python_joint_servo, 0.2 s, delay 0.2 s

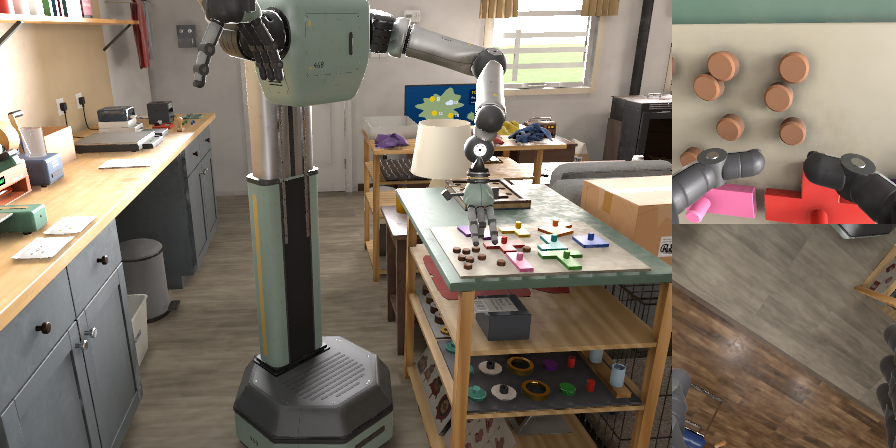R joints -6 139 1 98 -73 47 19, 430 -506 1294, 0 0 -100, 0 100 0, 126, tips 0 -75 145, 23 74 147, 0 74 147, -23 74 147. L joints 72 36 -104 94 -58 -18 99, 511 159 832, 10 -9 -99, -70 70 -14, 23, tips 0 21 129, 23 -98 133, 0 -19 130, -23 -102 129. Torso joints 840. Base. Camera 1276 -1068 1365, -69 64 -33, 69 73 -2
right.servo_j([-0.098, 2.430, 0.018, 1.718, -1.276, 0.824, 0.330])
right.gripper.move(0.126)
right.move_thumb(0.000, -0.075, 0.145)
right.move_index(0.023, 0.074, 0.147)
right.move_middle(0.000, 0.074, 0.147)
right.move_ring(-0.023, 0.074, 0.147)
left.servo_j([1.256, 0.629, -1.808, 1.633, -1.016, -0.310, 1.723])
left.gripper.move(0.023)
left.move_thumb(0.000, 0.021, 0.129)
left.move_index(0.023, -0.098, 0.133)
left.move_middle(0.000, -0.019, 0.130)
left.move_ring(-0.023, -0.102, 0.129)
torso.move(0.840)
base.move(0.000, 0.000, 0.000)

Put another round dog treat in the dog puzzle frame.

left.servo_j([1.223, 0.614, -1.817, 1.589, -0.979, -0.317, 1.689])
left.gripper.move(0.024)
left.move_index(0.023, -0.102, 0.129)
left.move_middle(0.000, -0.020, 0.130)
